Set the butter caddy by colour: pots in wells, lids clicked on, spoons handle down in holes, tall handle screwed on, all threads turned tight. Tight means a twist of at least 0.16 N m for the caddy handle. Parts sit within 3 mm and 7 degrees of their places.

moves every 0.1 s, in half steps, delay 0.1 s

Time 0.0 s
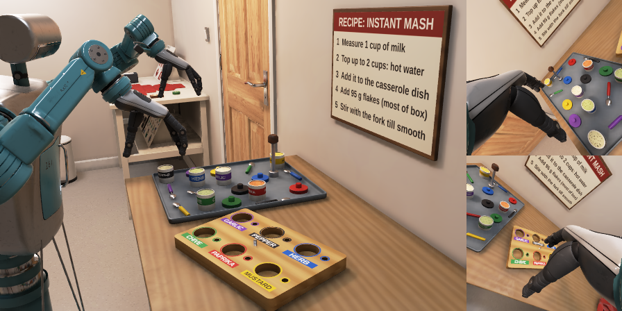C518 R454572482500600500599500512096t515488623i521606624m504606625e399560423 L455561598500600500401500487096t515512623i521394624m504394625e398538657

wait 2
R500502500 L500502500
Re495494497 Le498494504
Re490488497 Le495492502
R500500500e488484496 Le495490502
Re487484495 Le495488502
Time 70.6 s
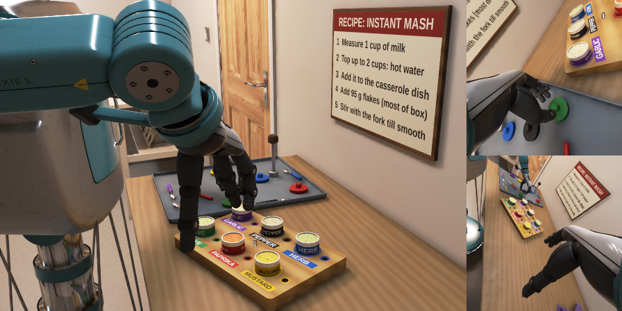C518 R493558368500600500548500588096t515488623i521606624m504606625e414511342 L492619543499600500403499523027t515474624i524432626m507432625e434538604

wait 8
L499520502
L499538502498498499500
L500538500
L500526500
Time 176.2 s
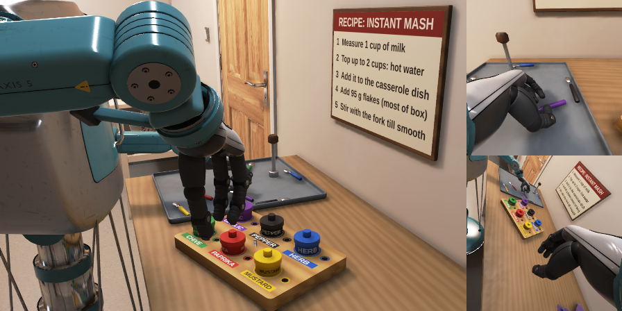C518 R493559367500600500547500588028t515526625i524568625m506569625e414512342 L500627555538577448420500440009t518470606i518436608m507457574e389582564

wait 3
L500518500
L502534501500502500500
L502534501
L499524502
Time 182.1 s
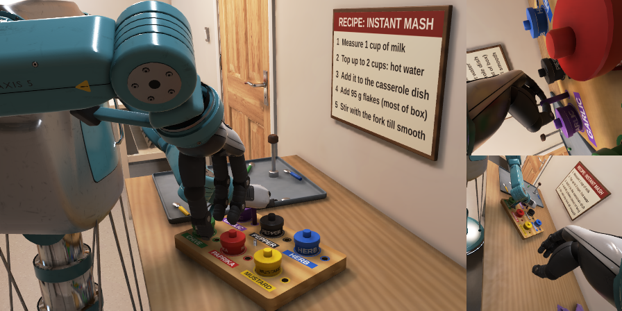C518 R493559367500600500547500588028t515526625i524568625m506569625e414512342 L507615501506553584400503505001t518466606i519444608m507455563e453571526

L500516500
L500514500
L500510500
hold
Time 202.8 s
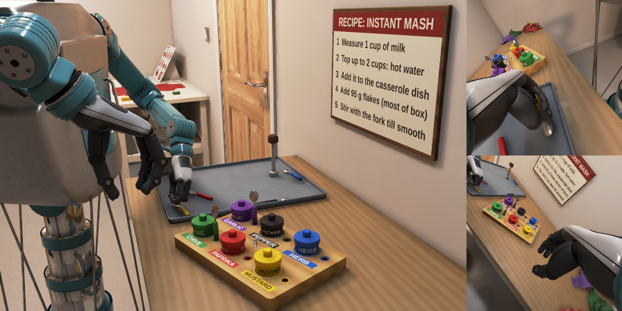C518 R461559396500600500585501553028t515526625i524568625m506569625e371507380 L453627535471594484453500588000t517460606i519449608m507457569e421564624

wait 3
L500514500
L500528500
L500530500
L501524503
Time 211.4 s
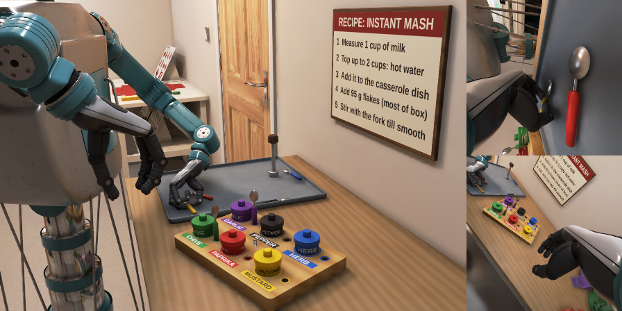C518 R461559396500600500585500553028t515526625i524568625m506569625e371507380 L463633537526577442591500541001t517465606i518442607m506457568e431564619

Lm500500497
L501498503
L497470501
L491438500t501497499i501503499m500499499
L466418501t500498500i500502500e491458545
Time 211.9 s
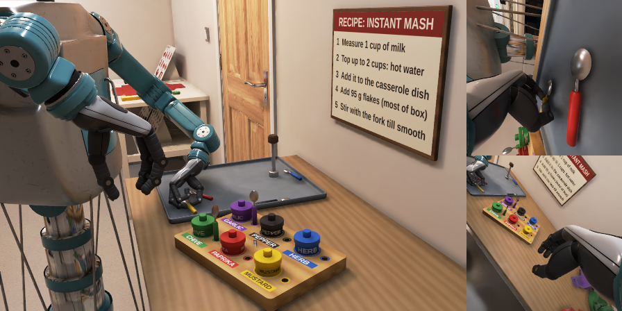C518 R461559396500600500585501553028t515526625i524568625m506569625e371507380 L463629537526577442591500541001t517465606i518442607m506456565e431561622

L436416502t500499500m500500501
L414436501m500500502
L407460502t500498499m500500502
L420486502t501497499i501503499
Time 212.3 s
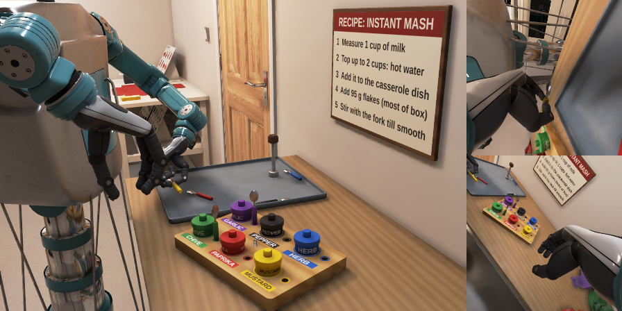C518 R461558396500600500585500553028t515526625i524568625m506569625e371507380 L449614538527577442591499541001t517466606i518442608m506456566e424553632

L443502502m500500501
L469506500t500498499i500502499
hold
hold
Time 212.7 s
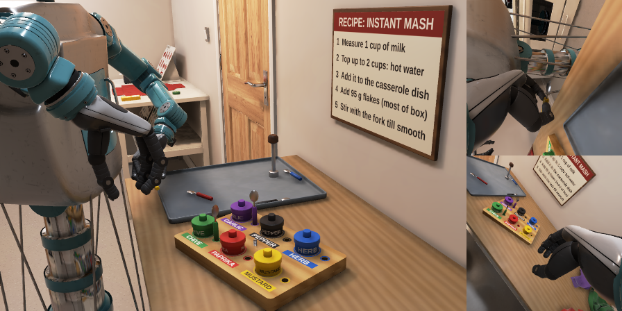C518 R461559396500600500585500553028t515526625i524568625m506569625e371507380 L438613538526577442591500541001t518466606i518443608m506456567e421551634

hold
hold
B501499499
B504491492
L500500500 B509477478
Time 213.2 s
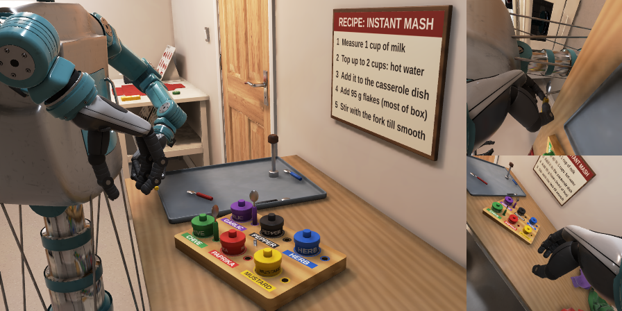C518 R460558395500600499585501553028t515526625i524568625m506569625e370507379 L439613537526577441592500540001t517466606i518443608m506456567e423551632

B515463465
R501506489503502499500 B519455457
B519455456
R499498502500500500500 B516461462
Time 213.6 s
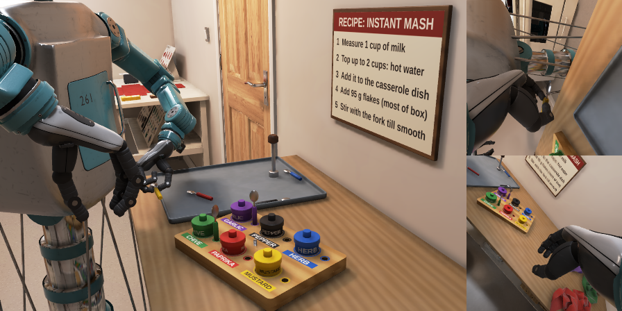C518 R453559371500600500590500543028t515526625i524568625m506569625e360507363 L447613515519577439595500530001t517466606i518443608m506456567e443551609

B511473474
B505489489
hold
hold
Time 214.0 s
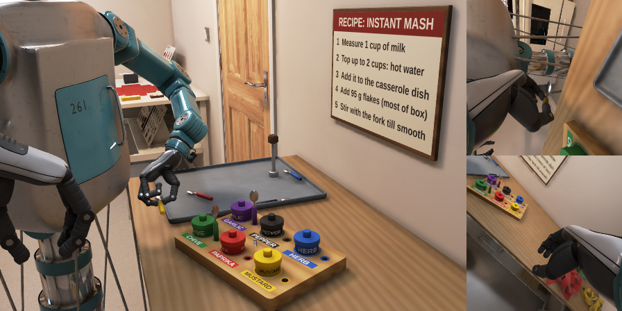C518 R447559356500600500593500537028t515526625i524568625m506569625e356507357 L450613501515577438597500524001t517466606i518443608m506456567e450551599

hold
hold
hold
R501500503
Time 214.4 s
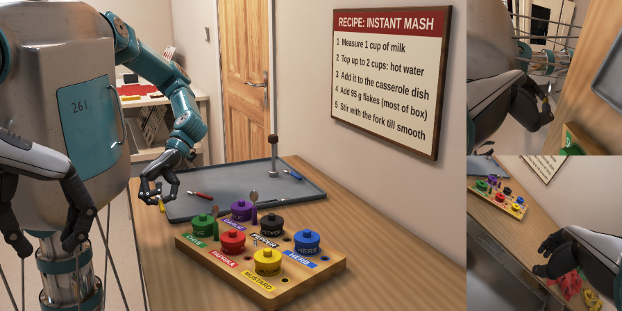C518 R447559357500600500593500537028t515526625i524568625m506569625e356507358 L450613502516577438597500524001t517466606i518443608m506456567e450551599

hold
hold
hold
R522492527500484500500 L501480498512496504500
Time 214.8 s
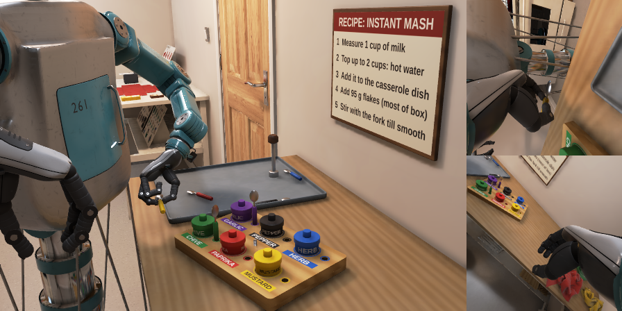C518 R447559358500600500593500537028t515526625i524568625m506569625e356507358 L450613502516577438597500524001t517466606i518443608m506456567e450551599

R546486559500466500500 L500462496527490509500
R567490581500454500500 L505454491538480513500
R573500586500452500500 L510452485546470516500
R561508574500458500500 L517450479544462520500
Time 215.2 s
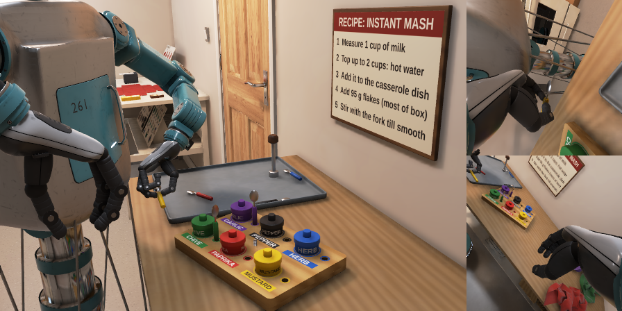C518 R458557370500600500580500559028t515526625i524568625m506569625e372511351 L450606501516589457594500534001t517466606i518443608m506456567e456552595

R541512552502470501500 L523448471538454522500
R520508526503484499500 L531448464533450523500
R507504508 L539452459530448524500
L545460455525446526500
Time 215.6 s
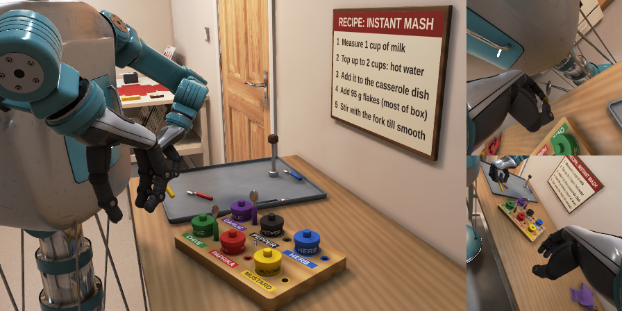C518 R466559379500600500568500573028t515526625i524568625m506569625e381513349 L456595496510599488578500563001t517466606i518443608m506456567e467555583

L551466452520446526500
L556470452517444524500
L557476450514444525500
L557480448510442525500
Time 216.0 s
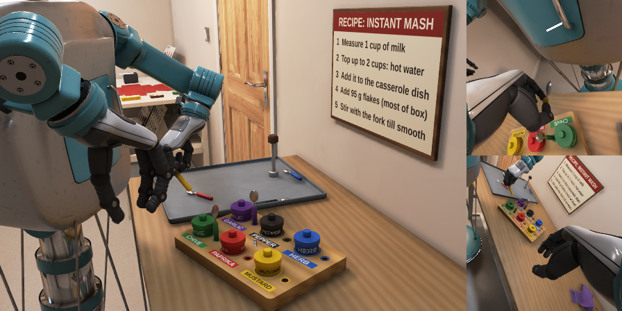C518 R466559379500600501568500573028t515526625i524568625m506569625e381513349 L466588486493600504547500589001t517466606i518443608m506456567e474555572

L559484449507442526500
L562488448503442524500
L562494448502442523500i501503498
L561498450498442521500t501497499
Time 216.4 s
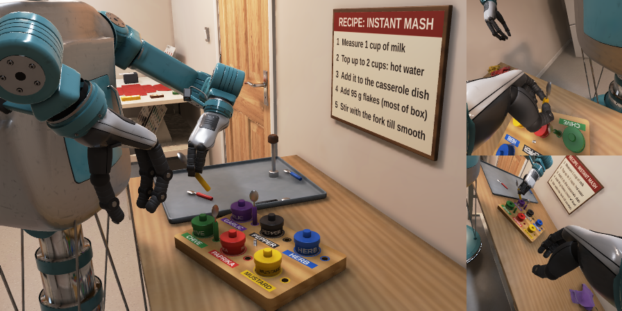C518 R466559379500600501568500573028t515526625i524568625m506569625e381513349 L480585474470595501501500600001t517466606i518443608m506456567e477556564

L561500450495442522500i501504498m500500499
L563504451494440521500m500500498
L560508452493440519500t500496499
L558512451489440517500
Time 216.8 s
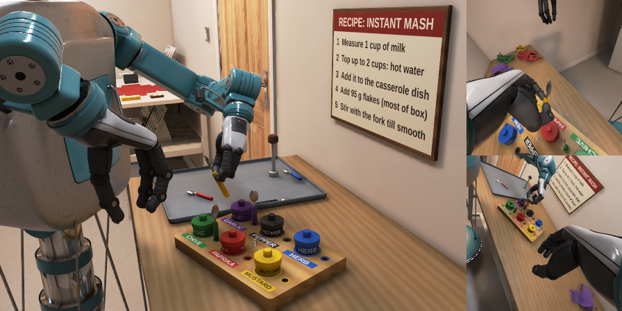C518 R466559379500600501568500573028t515526625i524568625m506569625e381513349 L491585463459590484464499593001t518466607i519443608m507456566e476559558

L558514451487440516500m500500499
L557520453487438513500
L555524454486438511500
L552530455484440510500
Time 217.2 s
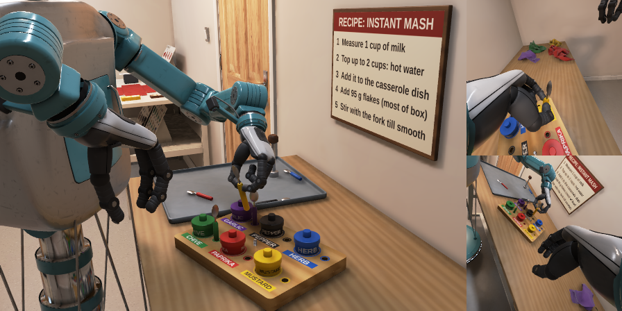C518 R466559379500600501568500573028t515526625i524568625m506569625e381513349 L503588452460582459427499568001t518466607i519443608m507456565e473565552

L549536455483440507500
L546546458482438504500
L540554460482438504500
L532562467481438502500
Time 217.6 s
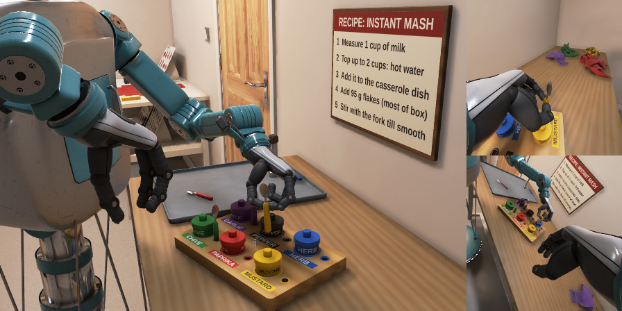C518 R466559379500600501568500573028t515526625i524568625m506569625e381513349 L514596442479573436405499531001t518465607i519443608m507456565e463575541

L524570474482440500500
L512570486487450498500e416536435
L501560494493464496500e438522455
L498536499497480496500e464510478
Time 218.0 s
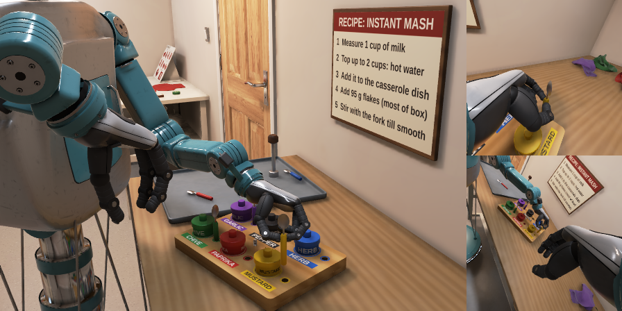C518 R466559379500600501568500573028t515526625i524568625m506569625e381513349 L519609436505565424400499493001t518465607i519443608m507456565e447582528

hold
Lt500498499i500503499
Li500502499m500500501
Lm500500502
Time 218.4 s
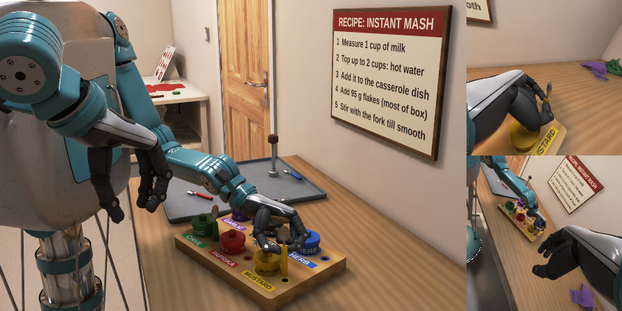C518 R466559379500600501568500573028t515526625i524568625m506569625e381513349 L519612436510565424401500487001t518466607i519443608m507456565e445583527

hold
Lm500500502
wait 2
L501504503
L503508504501500498500e507500508
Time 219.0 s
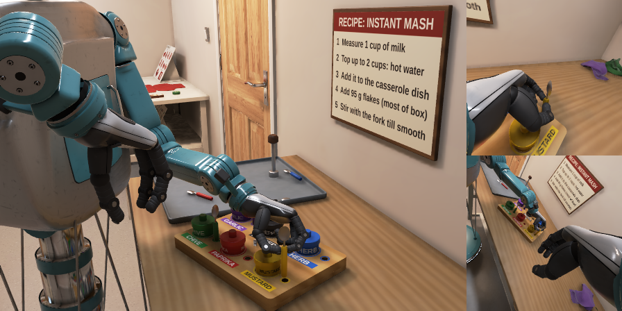C518 R466559379500600501568500573028t515526625i524568625m506569625e381513349 L519612436510565424401500487001t518466607i518443608m507456568e445583527

L501510503e511498510
L501510503e509498509
L500510500e504498504
L500512500
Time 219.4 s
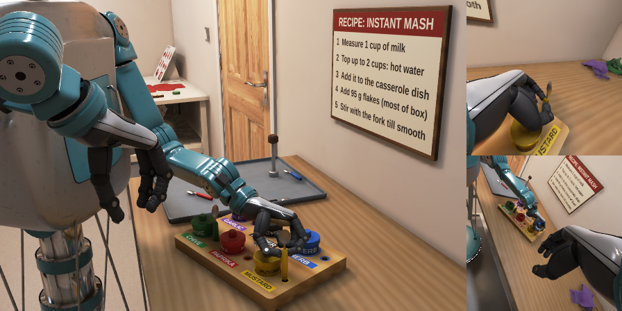C518 R466559379500600501568500573028t515526625i524568625m506569625e381513349 L520615437510565425401501487001t518466607i518443608m507456568e447582529

L500514500
L500516500
L500516500
L500516500
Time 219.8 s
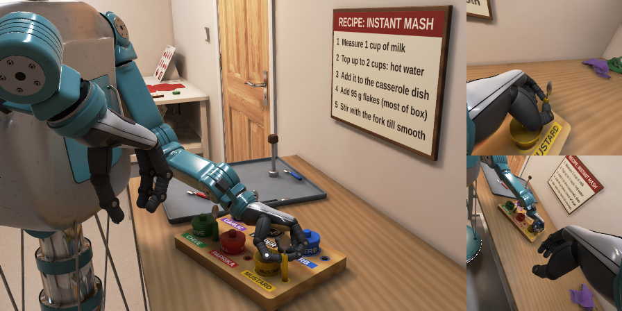C518 R466559379500600501568500573028t515526625i524568625m506569625e381513349 L520618437510565425401501487001t518466607i518443608m507456568e446582528

hold
L500504500
hold
hold
Lt500498499
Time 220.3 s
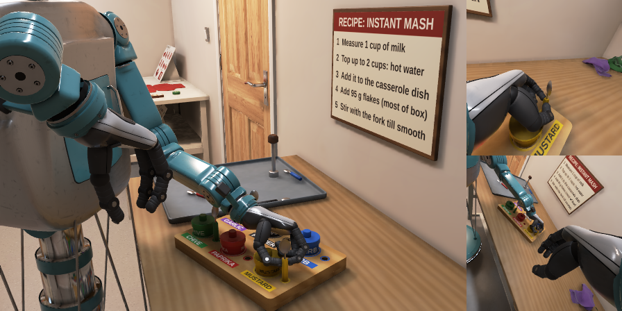C518 R466559379500600501568500573028t515526625i524568625m506569625e381513349 L520619437510565425401501487001t518466607i518443608m507456568e446582528

Lt500499500i500501500
Lt500501500i500499500
Lt500502500i500498500
Lt500503500
Lt500503501i500497500
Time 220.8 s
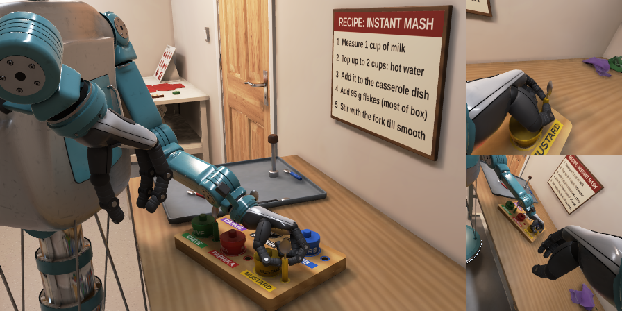C518 R466559379500600501568500573028t515526625i524568625m506569625e381513349 L520619437510565425401501487005t518468607i518441608m507456568e446582528

Lt500504500i500496500
hold
hold
Lt500499500i499499500m500500503
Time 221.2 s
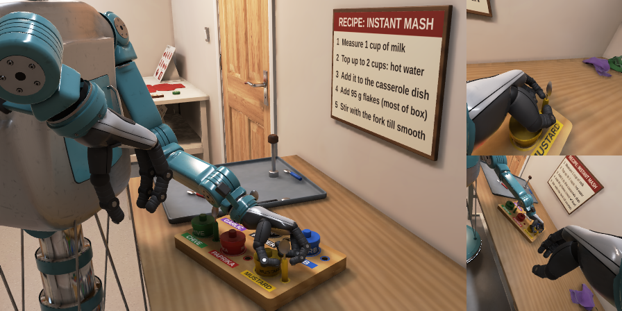C518 R466559379500600501568500573028t515526625i524568625m506569625e381513349 L520619437510565425401501487009t518471607i518437608m507456568e446582528

L500496504m500500505
L503478529504500500500m500500505
L511462557508498502500t500499499i500501499m500500504
L533464586516496504500t500497499i501503499m500500501
L553476603525494504500t500498500i500502500m500500501e545482565
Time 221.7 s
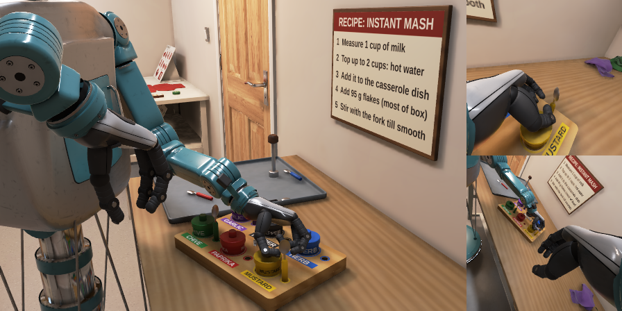C518 R466559379500600501568499573028t515526625i524568625m506569625e381513349 L521614445511568428401501486008t518469607i518437608m507456574e449582537

L558486612530494506500t500499500i500501500e549476567
R500500500 L551492617530494506500t500497499i500503499m500500498e541474565
L540496621530494506500t500499500i500501500m499500500e529476566
L532498624530494506500t500499499i500502499
